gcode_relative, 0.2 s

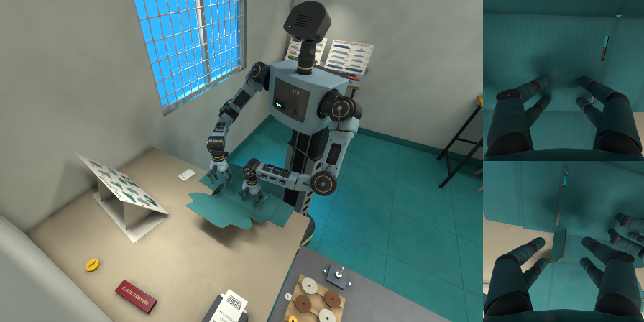R 442 -83 897, 5 12 -99, -52 85 7, 53, tips 18 -34 131, 19 34 131, -19 35 131, -19 -34 131. L 353 51 818, 0 0 -100, -34 94 0, 43, tips 19 29 131, 19 -29 131, -19 -30 131, -19 29 131. Base. Camera 811 592 1711, -44 -60 -67, -80 60 0

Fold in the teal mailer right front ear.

T1 G91 G1 X-0.6 Y-0.1 Z3.5 A0.0 B0.0 C0.0 S52.2
T2 G91 G1 X0.0 Y0.0 Z0.0 A0.0 B0.0 C0.0 S49.1
T2 M100 (thumb) -1.1 0.4 1.3
T2 M100 (middle) 0.0 -1.7 -0.5
